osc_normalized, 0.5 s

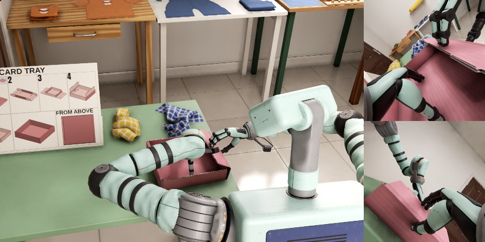R 572 66 61, -9 72 -69, -9 68 73, 42, tips 12 12 105, 18 67 105, 3 66 105. L 551 178 14, 4 -7 -100, -98 -19 -2, 81, tips 13 11 103, 18 -88 105, 3 -90 105. Base. Camera -542 397 972, 81 -15 -57, -16 -99 3

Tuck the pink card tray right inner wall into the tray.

[-0.007, 0.057, -0.033, -0.362, -0.045, 0.000, -0.04, 0.000, 0.000, 0.000, 0.000, 0.000, 0.000, 0.000, 0.000, 0.000, 0.000, 0.000, 0.000, 0.000, 0.000, 0.000, -0.78, 0.000, 0.000, 0.000, 0.000, 0.000, 0.000, 0.000, 0.000, 0.000, 0.000, 0.000, 0.000]
